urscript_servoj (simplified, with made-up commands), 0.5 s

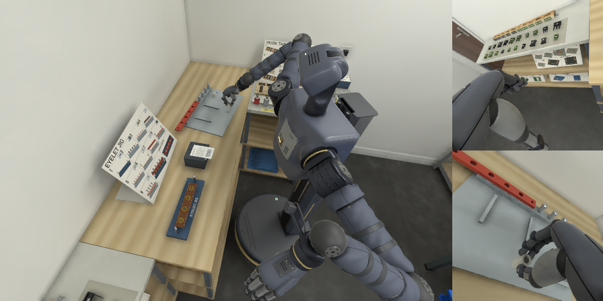R joints 61 130 -98 131 38 -33 74, 239 -556 114, 0 0 -100, 79 -62 0, 12, tips 15 31 124, 24 58 125, 6 58 125, -10 42 56, -22 42 51. L joints 127 111 -90 136 -98 94 -144, 327 442 316, 0 0 -100, -97 -26 0, 96, tips 15 12 123, 21 -106 124, 4 -106 125, -13 -107 122, -28 -104 102. Torso joints 698. Base. Camera 475 560 990, -13 -64 -76, -98 17 2
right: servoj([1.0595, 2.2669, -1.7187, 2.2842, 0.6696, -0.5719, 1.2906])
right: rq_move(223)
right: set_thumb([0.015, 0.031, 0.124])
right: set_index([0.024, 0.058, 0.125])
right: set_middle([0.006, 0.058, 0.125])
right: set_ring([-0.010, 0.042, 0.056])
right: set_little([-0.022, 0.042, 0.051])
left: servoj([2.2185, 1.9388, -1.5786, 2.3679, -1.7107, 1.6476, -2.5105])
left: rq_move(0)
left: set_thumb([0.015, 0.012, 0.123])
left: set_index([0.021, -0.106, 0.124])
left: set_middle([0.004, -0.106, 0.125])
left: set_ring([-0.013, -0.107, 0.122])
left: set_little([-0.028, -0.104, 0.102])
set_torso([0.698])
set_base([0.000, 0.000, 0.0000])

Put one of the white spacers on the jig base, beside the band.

right: servoj([1.0526, 2.0296, -1.4562, 2.4265, 0.7465, -0.9193, 1.3813])
right: rq_move(255)
right: set_thumb([0.017, 0.048, 0.119])
right: set_index([0.022, 0.050, 0.122])
right: set_middle([0.005, 0.050, 0.122])
right: set_ring([-0.011, 0.043, 0.056])
right: set_little([-0.021, 0.041, 0.052])
left: servoj([2.2183, 1.9400, -1.5791, 2.3678, -1.7105, 1.6469, -2.5114])
set_base([0.000, 0.000, -0.0001])
